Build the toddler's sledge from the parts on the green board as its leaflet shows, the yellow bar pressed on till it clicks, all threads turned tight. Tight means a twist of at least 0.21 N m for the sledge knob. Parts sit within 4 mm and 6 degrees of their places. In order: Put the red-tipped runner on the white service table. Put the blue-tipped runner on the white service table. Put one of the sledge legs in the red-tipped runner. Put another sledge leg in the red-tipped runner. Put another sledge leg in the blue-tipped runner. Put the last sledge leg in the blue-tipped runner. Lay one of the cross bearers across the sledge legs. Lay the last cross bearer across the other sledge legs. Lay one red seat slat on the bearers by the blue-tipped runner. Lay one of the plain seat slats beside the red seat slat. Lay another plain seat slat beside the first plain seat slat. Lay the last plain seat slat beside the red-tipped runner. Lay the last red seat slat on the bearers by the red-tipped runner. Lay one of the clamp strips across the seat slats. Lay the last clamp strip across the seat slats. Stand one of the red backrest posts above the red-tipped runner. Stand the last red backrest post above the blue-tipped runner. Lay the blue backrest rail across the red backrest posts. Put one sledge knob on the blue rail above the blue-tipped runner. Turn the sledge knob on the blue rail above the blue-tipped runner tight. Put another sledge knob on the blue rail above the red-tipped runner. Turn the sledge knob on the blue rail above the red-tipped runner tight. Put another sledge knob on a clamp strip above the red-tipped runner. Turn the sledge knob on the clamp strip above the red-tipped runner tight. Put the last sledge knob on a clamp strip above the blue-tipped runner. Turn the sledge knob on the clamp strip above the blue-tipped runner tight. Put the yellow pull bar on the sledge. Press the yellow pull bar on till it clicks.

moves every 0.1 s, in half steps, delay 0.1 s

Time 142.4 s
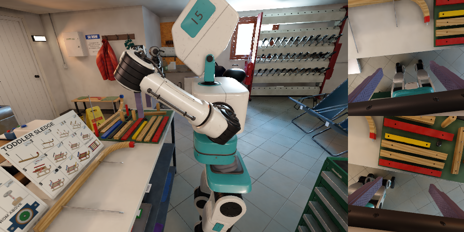C523 R469572526500600500511500599128e541512546 L462571433500600500511500599128e474513359

hold
R511492487
R527480468
R544466447
R556458429
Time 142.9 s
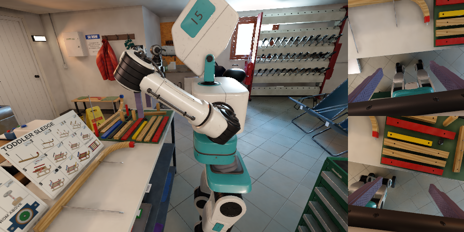C523 R473569521500600500511500599128e543511545 L462571433500600500511500599128e474513359

R555460434
R544468447
R527480468
hold
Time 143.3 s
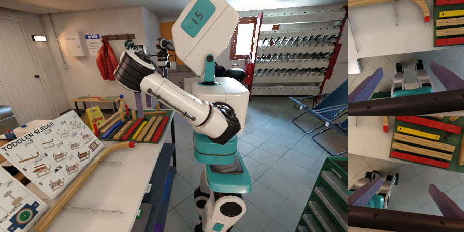C523 R484561507499600501511500599128e550507542 L462571433500600500511500599128e474513359

R501500498
hold
hold
E509500
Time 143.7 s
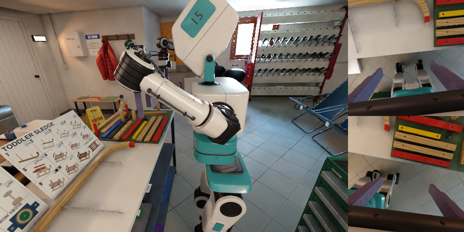C523 R484561507500600500511500599128e550507542 L462571433500600500511500599128e474513359

E533499
E566497
E598495
E620495
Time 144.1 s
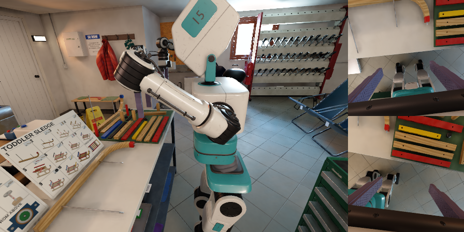C523 R484561507500600500511500599128e550507542 L462571433500600500511500599128e474513359

E626495
E617495
E592496
E557497
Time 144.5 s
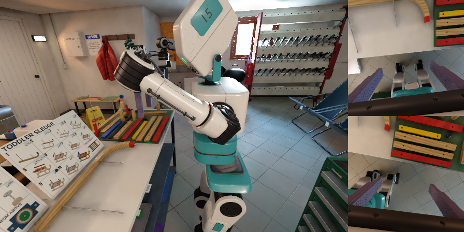C523 R484561507500600500511500599128e550507542 L462571433500600500511500599128e474513359

hold
hold
hold
hold
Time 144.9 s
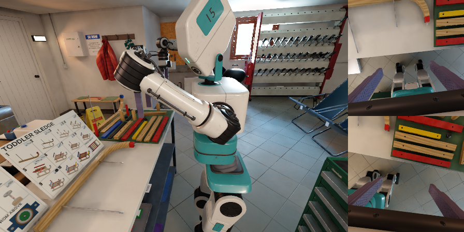C523 R484561507500600500511500599128e550507542 L462571433500600500511500599128e474513359

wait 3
L492494502502500501500
L473480504509500504500
L446460505517500507500e491516477
L416438499527500511500e485528468
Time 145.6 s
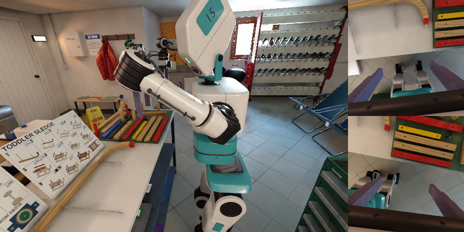C523 R484561507500600500511500599128e550507542 L458568434498600505511495599128e473515357

L387420482533496515500e485534458
L361408452535490519500e486538449
L345410415534484521500e489544442
L335422370533476520500e492548437
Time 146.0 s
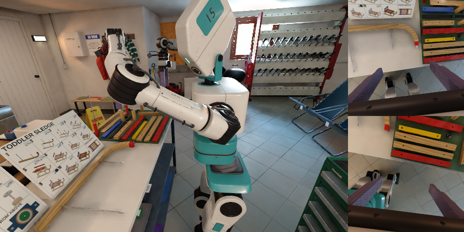C523 R484561507500600500511500599128e550507542 L436552429488596526509475596128e471521350

L338444326530470516500e499552434
L355476289525466512500e502554432
L383508269519464508500e509554433
L417538268513464502500e512548438
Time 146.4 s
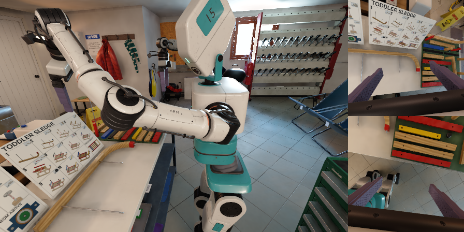C523 R484561507500600500511500599128e550507542 L401540393470585543494453588128e470532336

L450560283509466497500e514544444
L477568311507472493500e517538453
L497564351503478492500e516528462
L505550395502484494500e515522471
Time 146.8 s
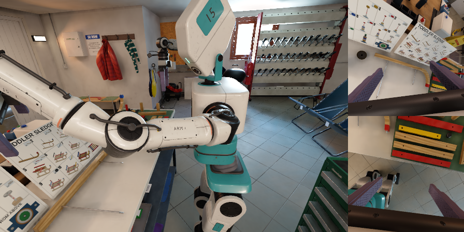C523 R484561507500600500511500599128e550507542 L389551345463582543472446579128e473541324

L507530440501490496500e508512484
L502512475
hold
hold
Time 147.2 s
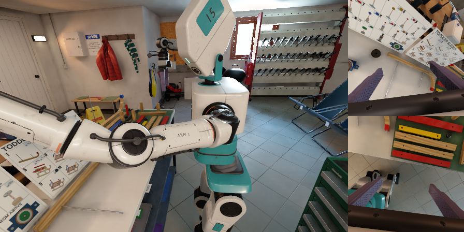C523 R484561507500600500511500599128e550507542 L390559330462583542464446576128e475544320

hold
hold
L500498500
L499492494499498502500
L499486487499498504500
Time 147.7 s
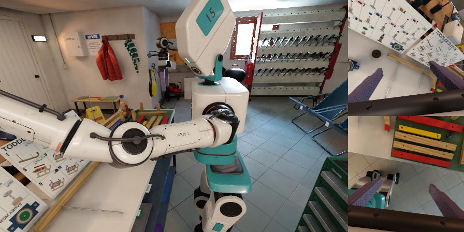C523 R484561507500600500511500599128e550507542 L389558330462583541464446576128e475544320

L497478479500496507500e504496498
L498470470501494510500e502498497
L498466463499494512500e504494498
L499460456498492513500e508490496
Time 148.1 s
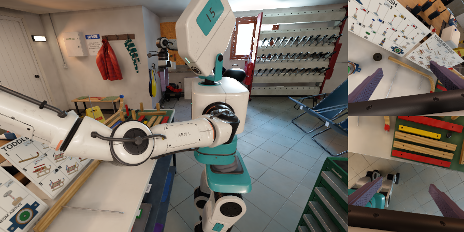C523 R484561507500600500511500599128e550507542 L389553325457581540465444575128e476543320

L502454451499490516500e507494493
L505452443499488516500e510492492
L509452436502488516500e513486492
L512452431502486516500e510486492
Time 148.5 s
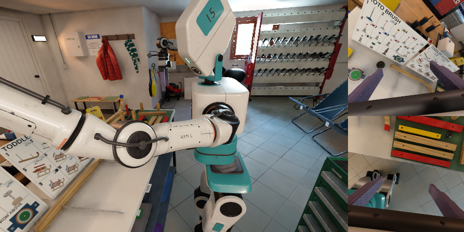C523 R484561507500600500511500599128e550507542 L389544314445576536466441573128e477541318

L517458427502486516500e510490492
L520464427503486514500e513490492
L523470426504486512500e514490493
L527476427505486511500e516490491
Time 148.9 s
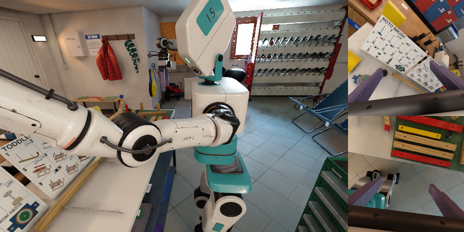C523 R484561507500600500511500599128e550507542 L393534298433567532466435568128e480538316

L531484429506486509500e514490490
L532492435507488507500e513492492
L531500444508490506500e513492492
L529508450509492504500e513492492
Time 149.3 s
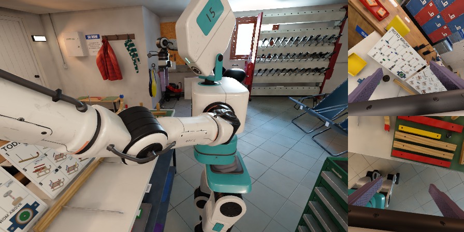C523 R484561507500600500511500599128e550507542 L400530283426560528465429561128e483535314

L528514459508496503500e513492492
L525518466506498502500e512494493
R500500500 L521522476507500500500e512494493
L518522483507502500500e512494493
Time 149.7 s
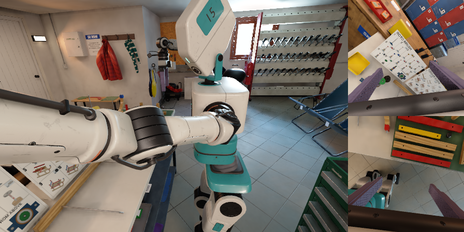C523 R484561507500600500511500599128e550507542 L406533273423556530466424554128e486533312

L517522490507502500500e506496494
L514522497506504499500e506496494
L511520502506506499500e509494494
L509518504504508501500e510496492
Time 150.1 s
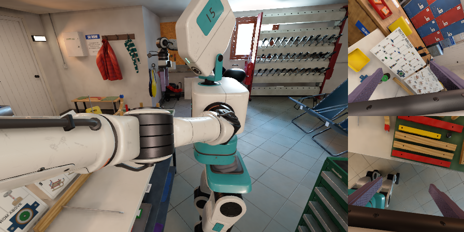C523 R484561507500600500511500599128e550507542 L410538271423554535467420551128e488533310

L507514504503508499500e511498495
L504514508501506498500e505494496
L503510509500506500500e504494498
L502506511502506501500e502498497
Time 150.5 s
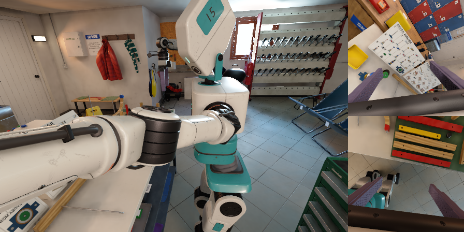C523 R484561507500600500511500599128e550507542 L411542272425553541470419550128e490532309

L503506507502506501500e505500496
L503506507500504500500e502498497
L501502506500502500500e501498498
L499500504500502500500e501500498
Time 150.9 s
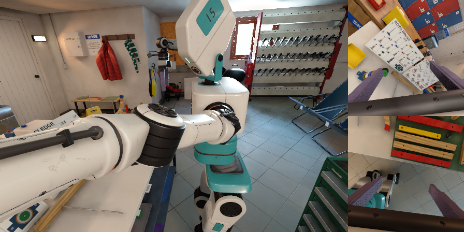C523 R484561507500600500511500599128e550507542 L412543274427552545473418551128e491531309

hold
hold
hold
hold
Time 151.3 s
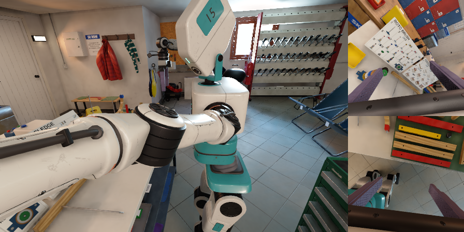C523 R484561507500600500511500599128e550507542 L412543274427552545474418551128e491531308

L501500498
L502500489496496499500
L505498475490492501500
L511496459484488502500
L519496440480482501500e498480513
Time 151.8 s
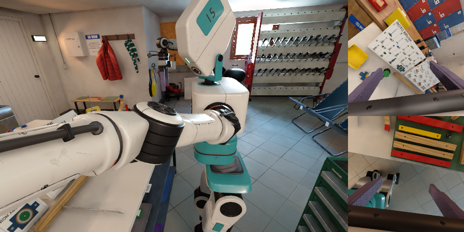C523 R484561507500600500511500599128e550507542 L413543270425554539472421554128e490530310

L529496428476478500500e497470519
L544498421471476497500e494468523
L562500414468474493500e497464527
L581504412467472488500e499460531
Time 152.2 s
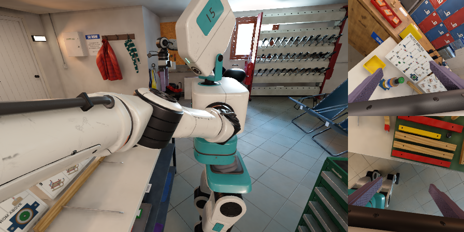C523 R484561507500600500511500599128e550507542 L419543256421559519463431562128e490525313

L601510418466472482500e499458533
L619518431468474479500e502458537
L635526446472476474500e506456538
L647534464478480468500e509456537
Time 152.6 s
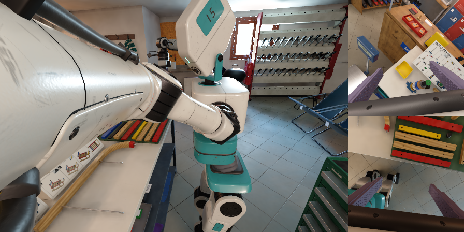C523 R484561507500600500511500599128e550507542 L441545238428568487443452567128e491516320

L653542484482486466500e512458537
L649548504487490465500e513460538
L641550523493494464500e514464536
L630550537497498464500e514468533
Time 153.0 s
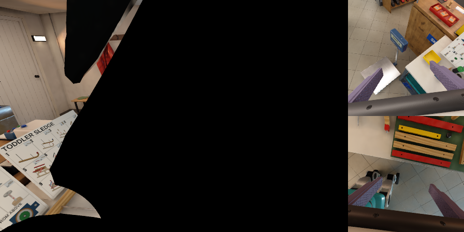C523 R484561507500600500511500599128e550507542 L474554234448579469427477565128e494506328

L615548544501502469500e514474529
L597544546503504473500e515478524
L578536542506504477500e513482521
L558528536505504482500e509486516
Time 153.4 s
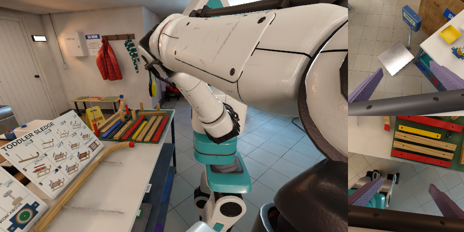C523 R484561507500600500511500599128e550507542 L499564243466589469425495566128e497500335

L538520526503504488500
L519510515
hold
L502500501501500498500
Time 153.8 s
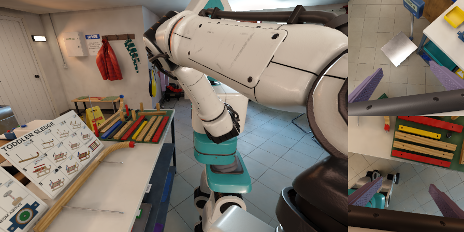C523 R484561507500600500511500599128e550507542 L509569249473592472427500568128e499497337

hold
hold
B500500499
B500500495
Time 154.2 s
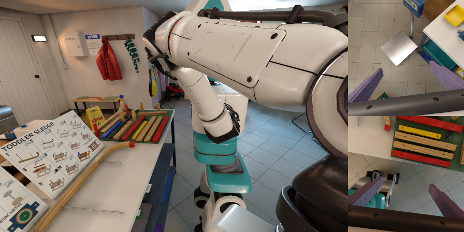C523 R484561507500600500511500599128e550507542 L509569249474592472427500568128e499498337

B500500489
B500500482
L500500500 B500500475
L497500501 B500500468
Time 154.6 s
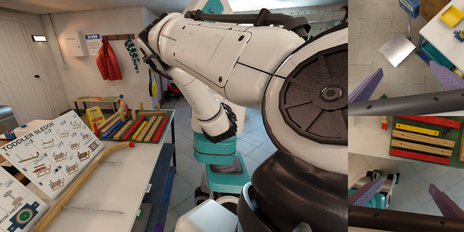C523 R488561510500600500515500599128e553507542 L501569251473592473430500571128e496498339

R502500501 B500500462
B500500456
B500500450
B500500444
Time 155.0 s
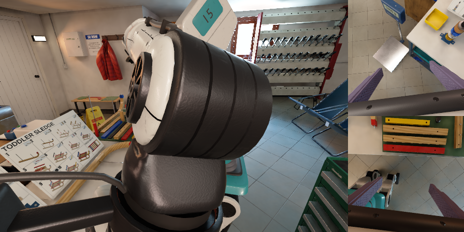C523 R499561518500600500528500596128e567507541 L480569259470592477439500579128e486498347

B500500439
L497500501 B500500435
B500500432
R502500501 B500500428
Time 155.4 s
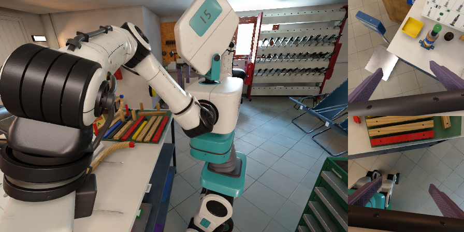C523 R519561527500600500546500589128e589507537 L449569277466592483456500590128e473498361

B500500424
B500500422
B500500421
B500500419
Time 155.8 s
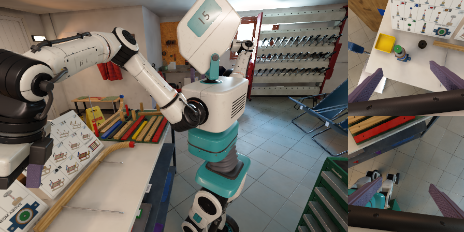C523 R544561533500600500565500576128e615507526 L417569306463592492478500598128e460498382

B500500418
B500500418
B500500419
B500500420
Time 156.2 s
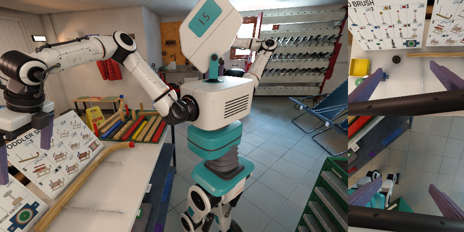C523 R572561532500600500582500557128e639507508 L392569345462593501504500600128e453498407

B500500422
B500500425
B500500427
B500500430
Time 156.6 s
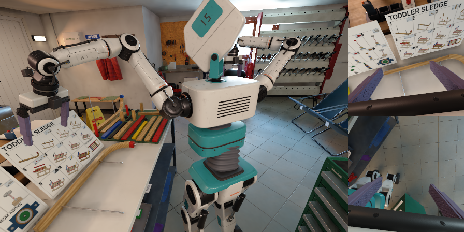C523 R598561525500600500594500535128e657507485 L378569387463593510527500596128e452498433

B500500435
B500500440
B500500444
B500500449
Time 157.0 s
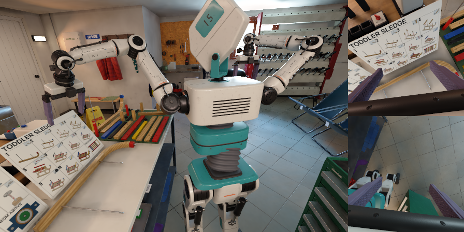C523 R617561514500600500599500516128e667507463 L374569422466592517546500589128e456498454

R499500501 L500500497 B500500455
B500500461
B500500467
B500500474
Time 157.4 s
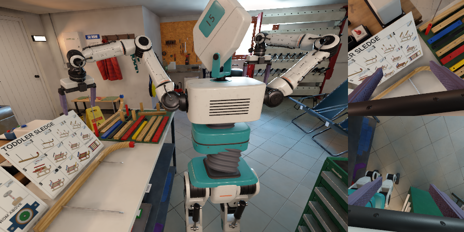C523 R628561505500600500600500502128e671507447 L376569446469592522557500582128e461498467

B500500481
B500500488
R499500502 L500500497 B500500494
B503500499
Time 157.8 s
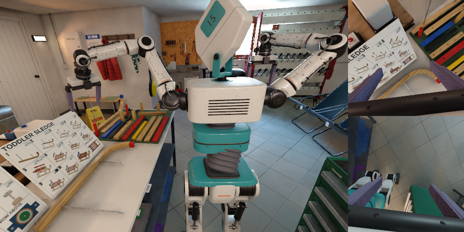C523 R633561501500600500600500497128e673507439 L377569456470592523562500579128e464498473

B510500500
B519500500
B527500500
B535500500
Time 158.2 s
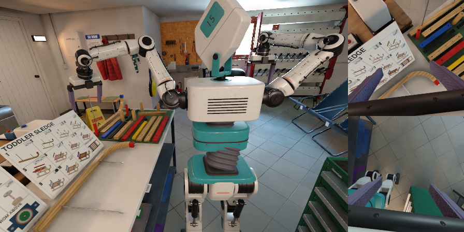C523 R633561507500600500600500497128e673507443 L377569461470592524562500579128e464498477

B542500500
B548500500
B553500500
B558500500
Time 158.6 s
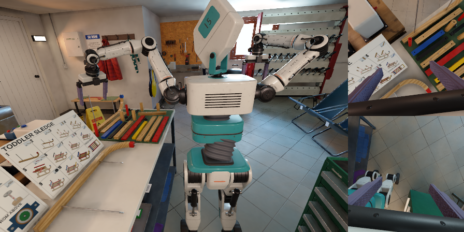C523 R633561527500600500600500497128e673507462 L378569481470592524562500579128e465498495

B562500500
B565500500
B567500499
R500500500 B568500499
